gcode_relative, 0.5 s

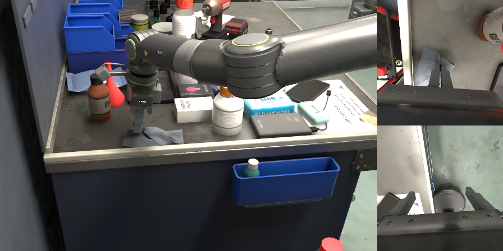R 596 66 992, 0 0 -100, 0 -100 0, 110. L 328 770 928, 4 11 -99, 100 -1 4, 3. Camera -534 794 1496, 82 -14 -55, -15 -99 3

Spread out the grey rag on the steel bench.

T1 G91 G1 X-0.1 Y0.0 Z0.1
T2 G91 G1 X-24.9 Y-1.1 Z4.7 A0.1 B2.3 C7.8 S3.7
